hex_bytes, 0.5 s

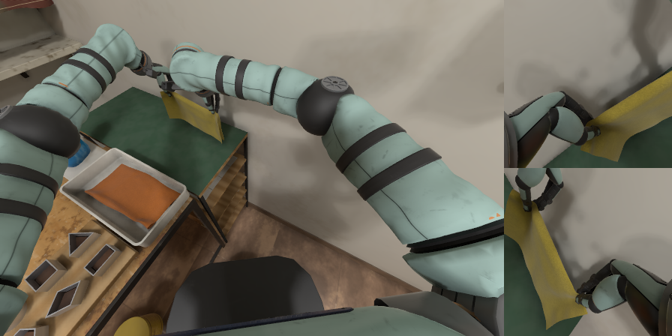R -120 359 474, 0 100 0, 21 0 98, 0, tips 14 31 104, 19 39 105, 4 37 105. L -288 359 565, 0 100 0, -34 0 -94, 0, tips 14 -30 104, 16 -43 105, 6 -38 106. Base. Camera 497, 1 83 55, 100 -2 0

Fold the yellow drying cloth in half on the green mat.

800800800800800800FFF800800800800800800800800800813815800800800800FFF800800800800800800800800800800800800
